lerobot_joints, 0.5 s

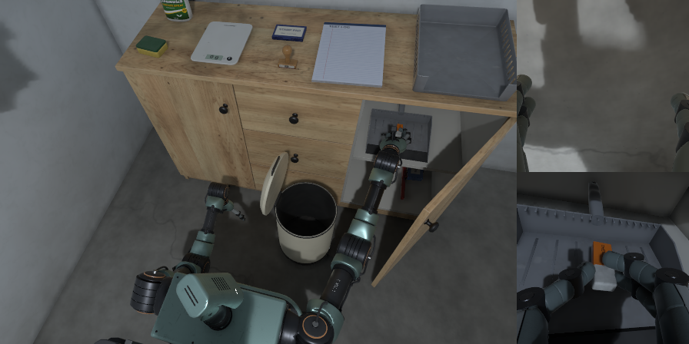R joints 66 15 47 5 -45 75, 874 -425 500, 91 -20 -37, -10 -96 26, 11, tips 0 -16 145, 12 8 145, -12 17 147. L joints 25 0 81 0 -106 90, 544 238 134, 0 0 -100, 0 -100 0, 126, tips 0 75 145, 12 -74 147, -12 -74 147. Torso joints 40. Camera -44 -228 1568, 50 23 -84, 26 -96 -10
{"right_j1.pos": 65.8, "right_j2.pos": 14.7, "right_j3.pos": 47.4, "right_j4.pos": 4.6, "right_j5.pos": -45.2, "right_j6.pos": 75.3, "right_grip.pos": 9, "right_thumb_x.pos": 0.0, "right_thumb_y.pos": -15.7, "right_thumb_z.pos": 145.4, "right_index_x.pos": 11.5, "right_index_y.pos": 7.9, "right_index_z.pos": 144.7, "right_middle_x.pos": -11.5, "right_middle_y.pos": 17.0, "right_middle_z.pos": 147.3, "left_j1.pos": 24.8, "left_j2.pos": 0.0, "left_j3.pos": 81.5, "left_j4.pos": -0.1, "left_j5.pos": -106.2, "left_j6.pos": 90.1, "left_grip.pos": 100, "left_thumb_x.pos": 0.0, "left_thumb_y.pos": 75.2, "left_thumb_z.pos": 145.4, "left_index_x.pos": 11.5, "left_index_y.pos": -74.1, "left_index_z.pos": 146.5, "left_middle_x.pos": -11.5, "left_middle_y.pos": -74.1, "left_middle_z.pos": 146.5, "t1.pos": 39.9}

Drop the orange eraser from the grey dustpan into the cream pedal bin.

{"right_j1.pos": 50.9, "right_j2.pos": 18.1, "right_j3.pos": 74.4, "right_j4.pos": 15.1, "right_j5.pos": -56.4, "right_j6.pos": 64.0, "right_grip.pos": 0, "right_thumb_x.pos": 0.0, "right_thumb_y.pos": -6.7, "right_thumb_z.pos": 141.4, "right_index_x.pos": 11.5, "right_index_y.pos": 5.9, "right_index_z.pos": 143.7, "right_middle_x.pos": -11.5, "right_middle_y.pos": 6.0, "right_middle_z.pos": 143.3, "left_j1.pos": 24.8, "left_j2.pos": 0.0, "left_j3.pos": 81.5, "left_j4.pos": -0.1, "left_j5.pos": -106.2, "left_j6.pos": 90.1, "left_grip.pos": 100, "left_thumb_x.pos": 0.0, "left_thumb_y.pos": 75.2, "left_thumb_z.pos": 145.4, "left_index_x.pos": 11.5, "left_index_y.pos": -74.1, "left_index_z.pos": 146.5, "left_middle_x.pos": -11.5, "left_middle_y.pos": -74.1, "left_middle_z.pos": 146.5, "t1.pos": 39.9}
